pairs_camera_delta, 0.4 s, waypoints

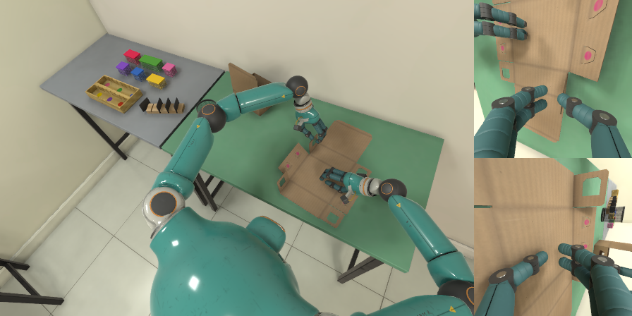R 335 81 950, -52 -7 85, -57 -71 -41, 15, tips 0 -16 145, 12 16 147, -12 16 147. L 301 -79 984, 44 66 61, -67 -21 71, 14, tips 0 15 144, 12 -16 147, -12 -16 147. Base. Camera 1811, -13 -52 -84

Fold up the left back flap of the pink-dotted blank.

R: position x=+0 y=+5 z=+8 rotation rx=-0.4 ry=-0.4 rz=+0.1 grip=+18 thumb thumb_x=+0 thumb_y=-18 thumb_z=+4 index index_x=+0 index_y=+0 index_z=+0 middle middle_x=+0 middle_y=+0 middle_z=+0 | L: position x=+22 y=+14 z=-4 rotation rx=-2.3 ry=+2.1 rz=-1.2 grip=+1 thumb thumb_x=+0 thumb_y=+1 thumb_z=+1 index index_x=+0 index_y=+0 index_z=+1 middle middle_x=+0 middle_y=+0 middle_z=+1 | base forward=+0 left=+0 turn_left=+0.0
